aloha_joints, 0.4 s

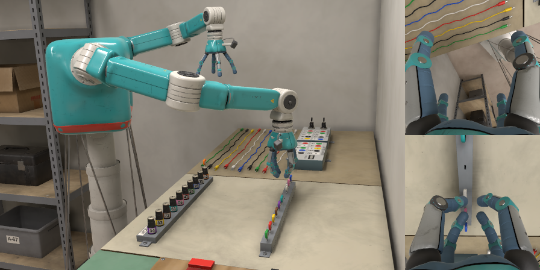R joints 60 52 -61 60 80 -81 -92, 559 -405 85, -1 0 -100, -33 94 0, 23, tips 0 -18 123, 18 0 123, 0 18 123, -18 0 123. L joints 94 41 -64 90 -80 101 -19, 459 108 341, 0 0 -100, 0 -100 0, 126, tips 0 73 123, 73 0 123, 0 -73 123, -73 0 123. Torso joints 518. Base. Camera 185 -1582 498, 12 97 -23, 99 -13 -5
[1.636, 0.715, -1.115, 1.579, -1.396, 1.767, -0.338, 1.00, 0.000, 0.073, 0.123, 0.073, 0.000, 0.123, 0.000, -0.073, 0.123, -0.073, 0.000, 0.123, 1.051, 0.901, -1.069, 1.039, 1.399, -1.412, -1.598, 0.18, 0.000, -0.018, 0.123, 0.018, 0.000, 0.123, 0.000, 0.018, 0.123, -0.018, 0.000, 0.123, 0.518, 0.000, 0.000, 0.000]

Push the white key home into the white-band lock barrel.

[1.636, 0.714, -1.115, 1.579, -1.396, 1.767, -0.339, 1.00, 0.000, 0.073, 0.123, 0.073, 0.000, 0.123, 0.000, -0.073, 0.123, -0.073, 0.000, 0.123, 1.063, 0.857, -1.073, 0.922, 1.391, -1.392, -1.670, 0.19, 0.000, -0.019, 0.123, 0.019, 0.000, 0.123, 0.000, 0.018, 0.123, -0.019, 0.000, 0.123, 0.518, 0.000, 0.000, 0.000]
